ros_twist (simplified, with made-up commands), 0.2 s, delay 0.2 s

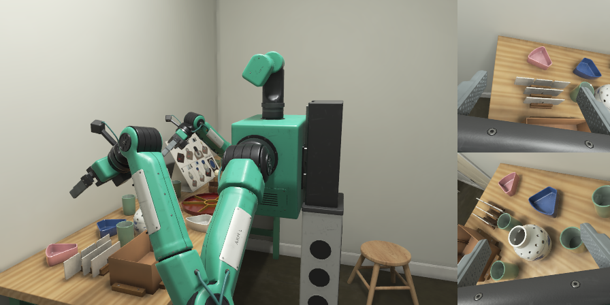R 529 -92 273, 42 66 -62, 60 -72 -36, 110. L 415 444 318, 80 -20 -56, -15 -98 13, 110. Base. Camera -166 1120 559, 31 -93 -20, -95 -32 -1

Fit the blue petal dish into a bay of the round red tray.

right_twist: {linear: {x: 0.103, y: 0.224, z: -0.114}, angular: {x: -0.32, y: 0.88, z: -0.51}}
right_gripper: {position: 0.110}
left_twist: {linear: {x: 0.001, y: 0.002, z: -0.001}, angular: {x: 0.00, y: 0.00, z: 0.00}}
left_gripper: {position: 0.110}
cmd_vel: {linear: {x: 0.000, y: 0.000}, angular: {z: 0.00}}
